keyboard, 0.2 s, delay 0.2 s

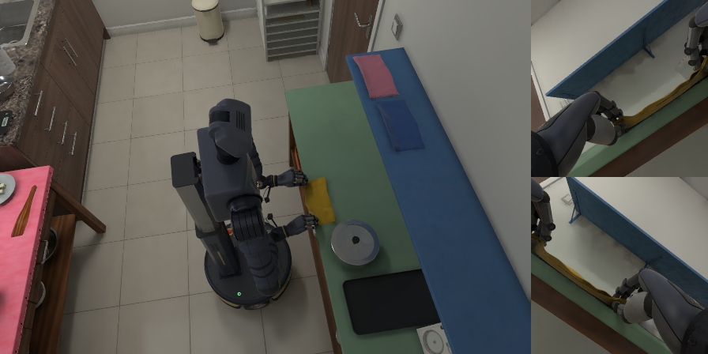R 136 1580 678, 85 47 25, 44 -88 17, 2, tips 16 41 123, 21 56 125, 4 60 125, -12 54 122, -28 57 109. L 105 1580 876, 88 47 1, -47 88 3, 0, tips 16 -45 122, 21 -59 125, 4 -57 124, -12 -55 122, -28 -57 109. Base. Camera 2378, -5 86 50, 100 6 0

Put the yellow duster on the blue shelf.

R> a1 r1 x1 middle 0 -1 0 L> r1 index 0 1 -1 ring 0 1 0 little 0 1 0
